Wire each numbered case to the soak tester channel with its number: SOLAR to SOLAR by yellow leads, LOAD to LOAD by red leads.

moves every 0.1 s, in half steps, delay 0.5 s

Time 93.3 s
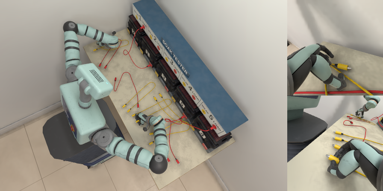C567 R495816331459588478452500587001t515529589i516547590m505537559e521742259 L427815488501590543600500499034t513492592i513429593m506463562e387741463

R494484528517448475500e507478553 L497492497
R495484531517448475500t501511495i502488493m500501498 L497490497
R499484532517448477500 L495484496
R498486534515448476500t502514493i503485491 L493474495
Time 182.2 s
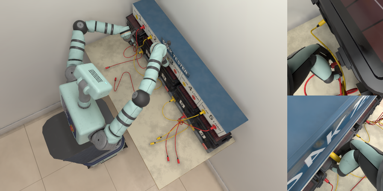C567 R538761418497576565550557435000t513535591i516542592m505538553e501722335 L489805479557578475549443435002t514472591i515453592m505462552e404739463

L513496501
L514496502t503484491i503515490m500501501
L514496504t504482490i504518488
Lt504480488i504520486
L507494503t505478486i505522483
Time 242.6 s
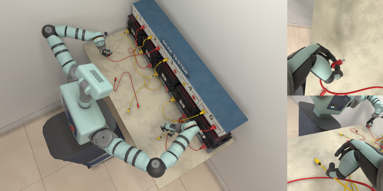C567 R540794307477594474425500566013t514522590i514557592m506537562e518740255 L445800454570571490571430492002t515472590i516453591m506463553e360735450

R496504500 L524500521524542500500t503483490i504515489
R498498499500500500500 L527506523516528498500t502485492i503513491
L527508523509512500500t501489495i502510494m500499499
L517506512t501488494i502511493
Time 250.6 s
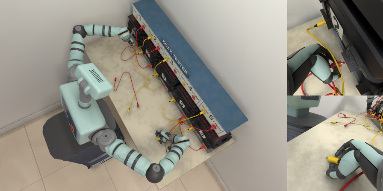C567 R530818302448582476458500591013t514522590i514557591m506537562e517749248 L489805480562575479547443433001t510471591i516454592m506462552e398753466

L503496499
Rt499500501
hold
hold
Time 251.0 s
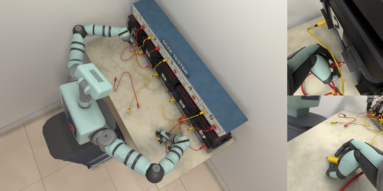C567 R530818302449582476458500591013t514522590i514557592m506537562e517749248 L489805480563575480547443433001t510471591i516454592m506462552e398753466

hold
L499494497
Ri500500499 L495494496
Rt499500500 L495496496
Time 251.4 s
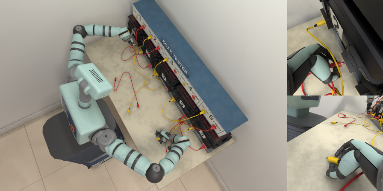C567 R530818302448582476458500591013t514521591i514557592m506537562e517749248 L489805480563575480547443433001t509471591i516454592m506462552e399753466

L495496496t509476483i506523481
Lt508479487i505520485m500500499
Lt507483491i503516490
Lt506486493i503513492
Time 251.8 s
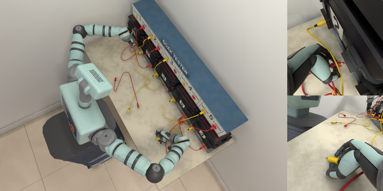C567 R530818302448582476458500591013t514522591i514557592m506537562e517749248 L489805480563575480547443433001t509471591i516454592m506462552e398753466

hold
Lm500500501
hold
hold
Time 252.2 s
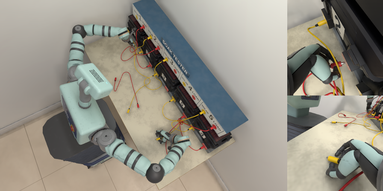C567 R530818302449582476458500591012t515522590i514557591m506537562e517749248 L488805480563575480547443433001t510472591i516454592m506462552e398753466

L498496499
L497496501
Rt498499501
L502498501
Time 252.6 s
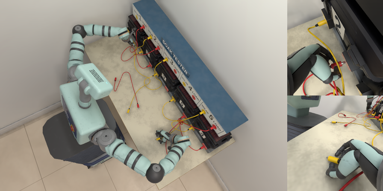C567 R530818302449582476458500591012t515522590i514557591m506537562e517749248 L488805480563575480547443433002t511472591i515454593m506462552e398753466

L504498502
L504496502
Lt506483491i504516490
Lt506480489i504518487
Lt507478487i505520485
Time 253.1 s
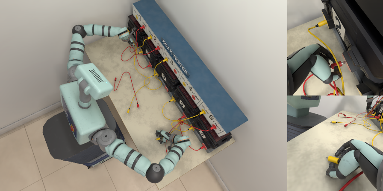C567 R530818302449582476458500591012t515522590i514557591m506537562e517749248 L488805480563575480547443433002t511472591i515454593m506462552e397753466

L503498499t507476485i505521483
Lt508474481i506524479
L499498497
L495496496
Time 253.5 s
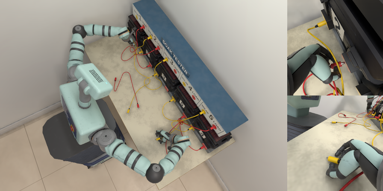C567 R530818302449582476458500591012t514522590i514557591m506537562e517749248 L488805480563575480547443433002t510472591i515454593m506462552e398753466

L495498496t508475483i505522481
L495500496t507479487i504520485m500500499
L497500497t506483490i503516489
L501500498t506486493i502514492
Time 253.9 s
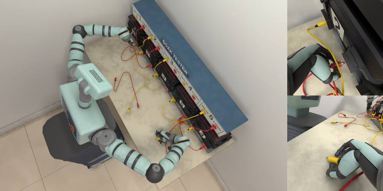C567 R530818302449582476458500591012t514522590i514557591m506537562e517749248 L488805480563575480547443433001t510472591i516454593m506462552e398753466

hold
L502498501m500500501
L504496502
L506496502
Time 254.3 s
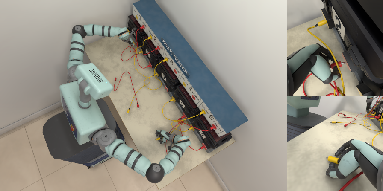C567 R530818302449582476458500591012t514522590i514557591m506537562e517749248 L488805480563575480547443433001t510471591i516454593m506462552e397753466

Lt505484491i502515490
Lt506481489i503517487
Lt507479487i504519485
Lt507477485i504521483
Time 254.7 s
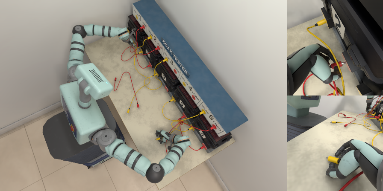C567 R530818302449582476458500591012t514522590i514557591m506537562e517749248 L488806480563575480547443433002t511472591i516454593m506462552e398753466

Lt508474482i505523480
L503498499t508473481i506524479
L503498497
L503496497
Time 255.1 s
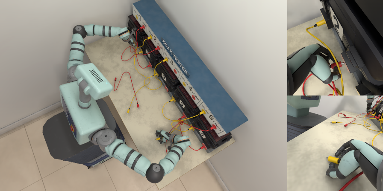C567 R530818302449582476458500591012t514522590i514557591m506537562e517749248 L489806480563575480547443433002t510472591i516454593m506462552e398754466

L505494498
L507494499
L508494497
L508494497
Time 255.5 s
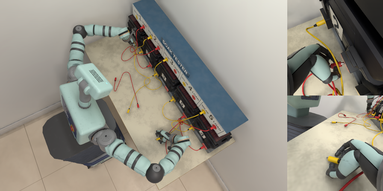C567 R530818302449582476458500591012t514522591i514557591m506537562e517749248 L489806480563575480547443433001t509471591i516454593m506462552e399754466

L508492497
L508492497
hold
hold
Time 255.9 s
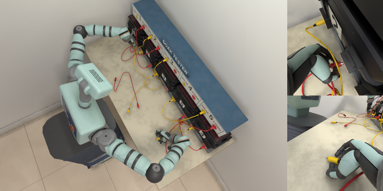C567 R530818302449582476458500591013t514521591i514557591m506537562e517749248 L489806481562575479548442433000t509471591i516454593m506462552e399754466

L504494495
L504492495
hold
L505492493
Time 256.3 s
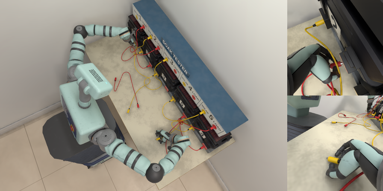C567 R530818302449582476458500591013t514521591i514557591m506537562e517749248 L490806481563575480548442434000t509470591i516453593m506462552e400754467

Rt499500500
L507492494
L509490495
L508490497
Rt499501500
